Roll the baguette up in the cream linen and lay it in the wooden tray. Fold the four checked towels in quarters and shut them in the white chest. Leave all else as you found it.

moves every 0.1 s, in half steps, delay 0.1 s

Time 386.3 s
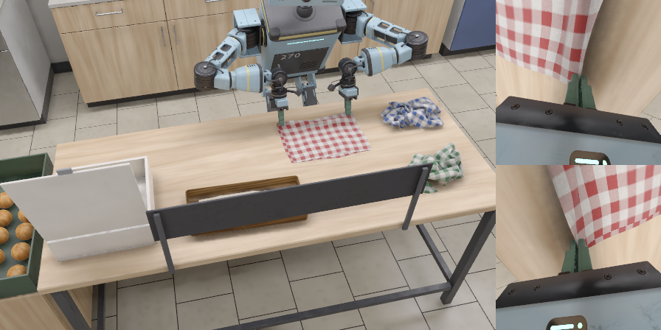C545 R525840652506594466518466408003e444780665 L599839667507594466482535592003e670773701

hold
R500502500
hold
R500500500
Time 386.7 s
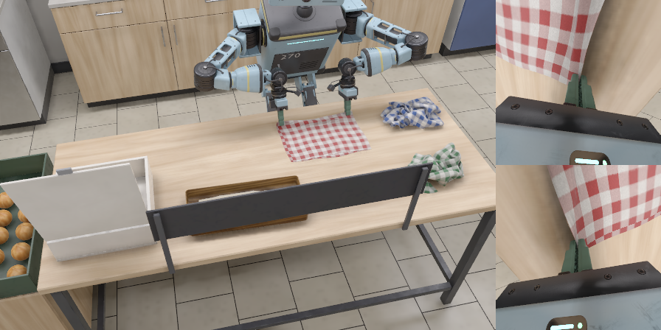C545 R525840653506594466518466408003e444780665 L599840668506594466482534592003e671774702

hold
R500500500500500500518 L498500500500500500518
R500500500
L500500500
hold
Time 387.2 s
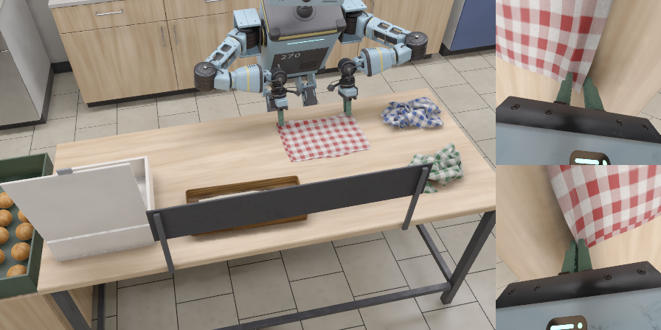C545 R525840653506594466518466408003e444780665 L599840668506594466482534592021e670774701

hold
hold
R500498500500500500520 L500500500500500500520
L500498500
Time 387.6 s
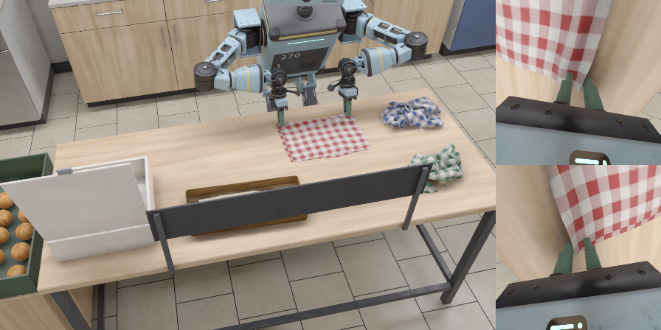C545 R525840653506594466518466408028e444780665 L599840668506594466482534592021e670774701

R500498500500500500525 L500498502500500500539
R500498502 L500496502
R500494502 L500494502
R500484502502500500500 L500486502502500500500
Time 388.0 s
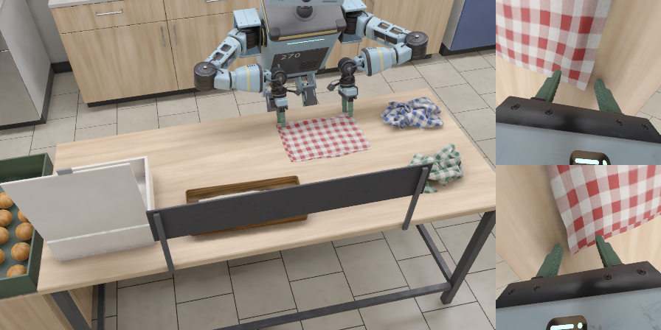C545 R525839653506594466518466408060e444780665 L599839668506594466482534592061e671774702

R500474504504500500500 L500476502504500500500
R500466504504500500500 L500466504506500500500
R500460502506502500500 L500458502506502500500
R502460502508512498500 L501458490508512498500
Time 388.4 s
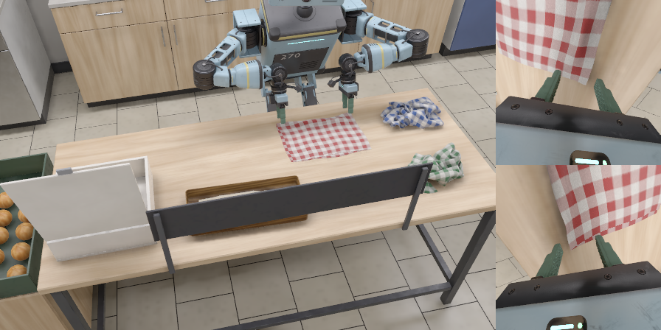C545 R525833654506595469518468407060e444778665 L599833669506595469482531593061e671771702

R506464500510522497500 L501460476510524497500e498466502
R512466499512528497500 L504460456512528497500
R518464497512528497500e523476487 L507458438512528497500
R524468497512528497500 L508460426512528497500
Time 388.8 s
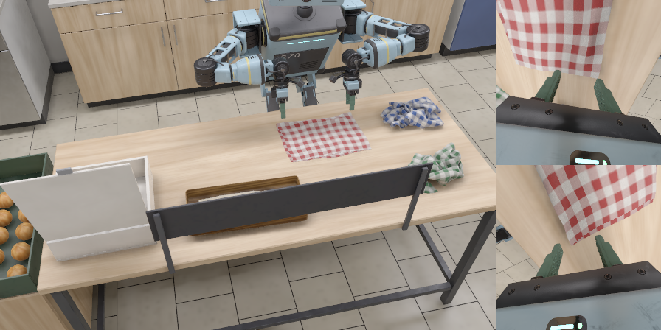C545 R526826654504597475504475403060e446774663 L599826663504597475496525597061e670765702

R524474497512528497500 L508466422512528497500
R524482499514528497500 L506476426512528497500
R524486499512528495500 L504482430512528497500
R524496501510530497500 L499494438510530497500
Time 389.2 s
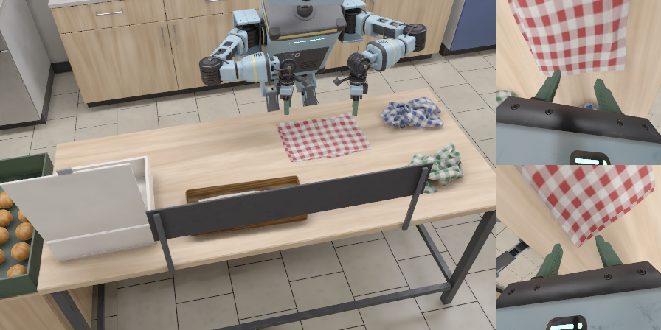C545 R531820654502599484483484403060e452770660 L601818647502599484517516597061e665762698

R522502503508532498500 L495502444506532498500
R524504503508532498500 L487506443506532498500
R524506503508530498500 L481508443506532498500
R526510503508532498500 L475510443506534498500
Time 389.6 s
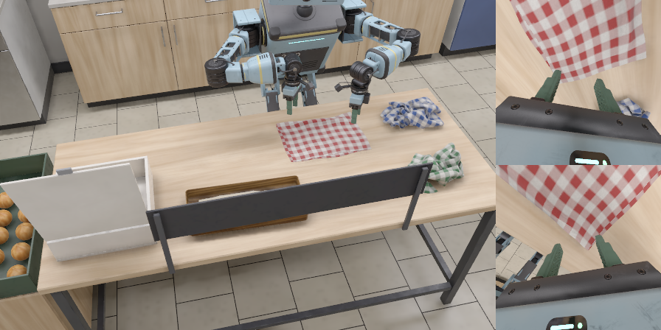C545 R537820655501600491457492410060e458771658 L599818633501600491542508590061e657763691

R526510503506532500500e529498490 L473512444506532500500
R526510505506530500500 L469514450506532500500e438504469
R528510506508532498500 L466516454506532500500e434504470
R528512506508532498500 L466512460506532498500
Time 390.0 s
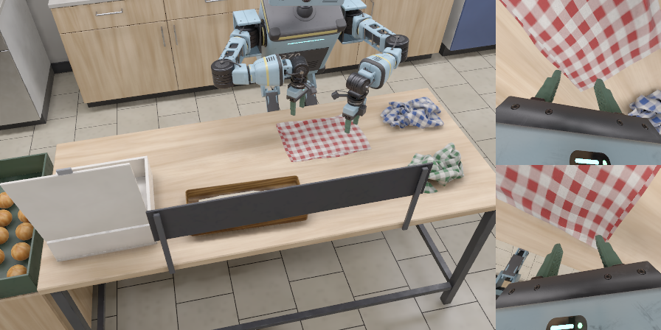C545 R543822656500600496437496422060e464771656 L592821621500600497563503578061e644766684

R528516508506532498500 L468518468506532498500
R534516508502532498500 L464518470502534500500
R538520510498532498500 L463522474500534500500
R541524512496534498500 L457528478498534500500
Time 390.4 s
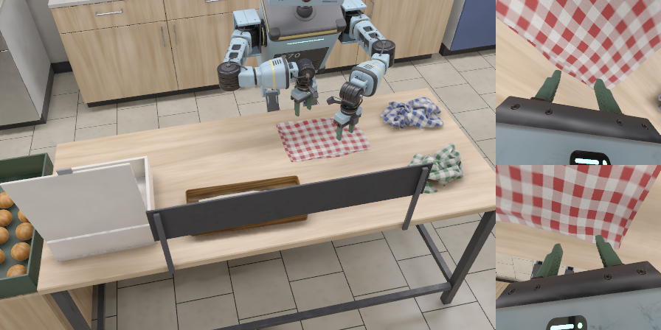C545 R550826657500600499420500440060e470773654 L584825614500600500580500560061e630768679

R541526512496534498500 L457530478498534500500
R539526512496534498500 L457530480500534500500
R533524512496534498500 L463528482500534500500
R526520509496536498500 L471522486498534500500
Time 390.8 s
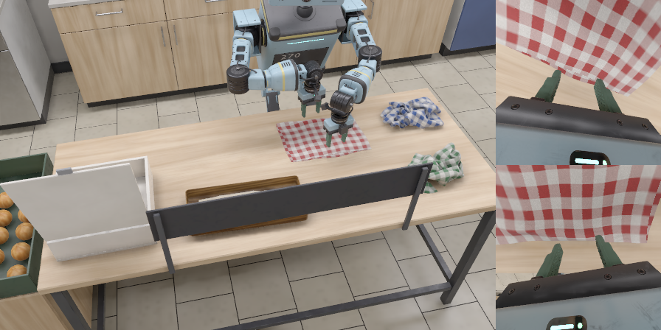C545 R558831660501600496407499463060e479776653 L575831610500600501593500537061e616773677

R518514507496532498500 L480514491498532500500
R510506503498518498500 L492506496500520500500
Re504496500
R500500500500502500500 L500500500
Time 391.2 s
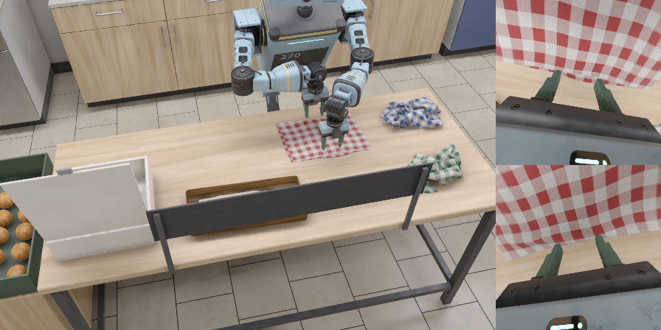C545 R562834661501600493402500480060e484778653 L572834608500600500598500519061e608775677

hold
hold
R502512500 L502512498
R504526498 L504526498502500500500
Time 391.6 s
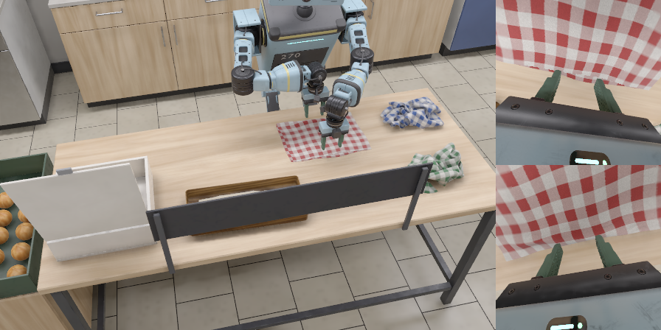C545 R562834661501600493402500481060e484778653 L572834608500600500598500519061e608775677

R504534498 L504536498506500502500
R504534500 L502536496
R502530500 L500528498502500500500
R500522500 L500520500
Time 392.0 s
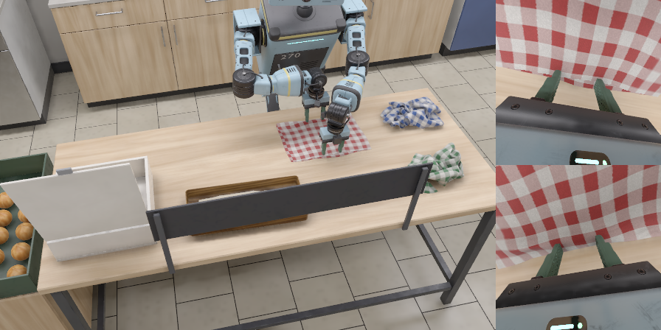C545 R563841661501600494402500481060e485782653 L573841608499600503598500519061e604780677

R500512500 L500514500
R500508500 L502510498
hold
R500508500
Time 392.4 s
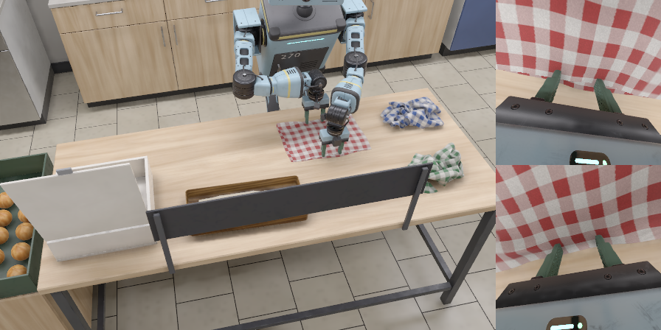C545 R563843661501600493402500481060e485783653 L573843608499600503598500519061e602781677

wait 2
R500508502500500500490 L502508498500500500490
R500508502500500500490 L502508498500500500490
R500508502500500500492 L502508498500500500490
R500508504500500500490 L500508496500500500490
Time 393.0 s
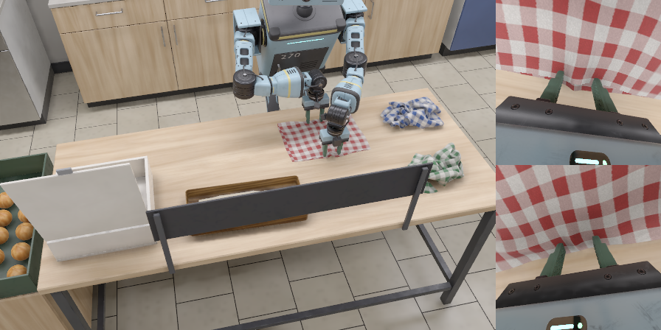C545 R563843661501600493402500481050e485783653 L573843608499600503598500519051e602781677

R500508504502498500490 L500508496500500500490
R498508504502498500490 L500508496500500500490
L502508496500500500491
R498508504502500500490 L502508496500498500490
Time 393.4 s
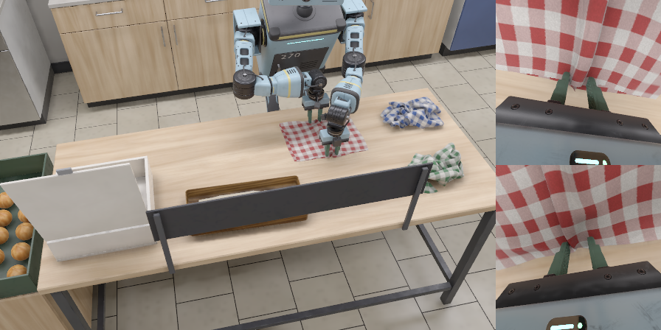C545 R563843661501600493402500481033e485783653 L573843607499600503598500519031e600781678

L502508496
R500508506500500500490 L502508496500500500490
R500508506500500500490 L502508496500500500490
R500508506502500500494 L502508496500500498493
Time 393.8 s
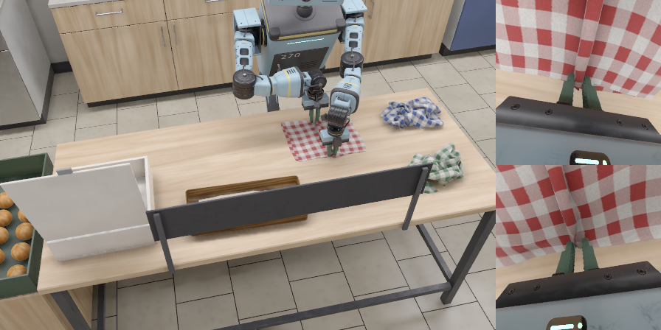C545 R562843662501600493402500481015e485783653 L573843607499600503598500519015e598781678

R500508506502500500494 L502508498500500498493e492502502
Re498498500 L504508498500500500494e506502496
R498508504502500500495 L504508498500500500494e506504498
L504508498500500500494
